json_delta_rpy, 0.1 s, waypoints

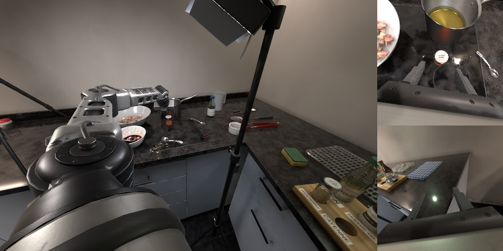R 224 -562 131, 95 5 -31, 5 -100 0, 62. L 395 753 112, 31 48 -82, 83 -55 -1, 72. Base. Head 55 32. Camera 92 74 477, 49 69 -53, 82 -57 0

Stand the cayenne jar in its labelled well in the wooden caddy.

{"right": {"position": {"x": -0.2, "y": -0.4, "z": -0.3}, "rotation": {"roll": 0.0, "pitch": -0.3, "yaw": -0.2}}, "left": {"position": {"x": 9.9, "y": 12.5, "z": -13.0}, "rotation": {"roll": 0.1, "pitch": -0.2, "yaw": -0.2}}, "head": {"pan": -0.2, "tilt": 0.0}}
